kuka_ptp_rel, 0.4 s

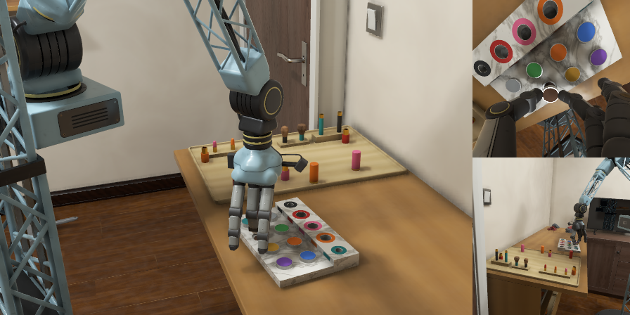R joints 89 48 37 130 106 -29 -25, 322 -402 62, -1 -1 -100, -82 -57 2, 28, tips 0 -28 176, 30 95 176, 0 23 178, -30 95 176. Torso joints 609. Camera -374 -1220 690, 56 72 -41, 78 -63 -4

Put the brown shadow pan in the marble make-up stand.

PTP_REL {A1 -0.08, A2 0.98, A3 -0.82, A4 -0.23, A5 -1.13, A6 1.25, A7 0.95}
GRIP(13.4)
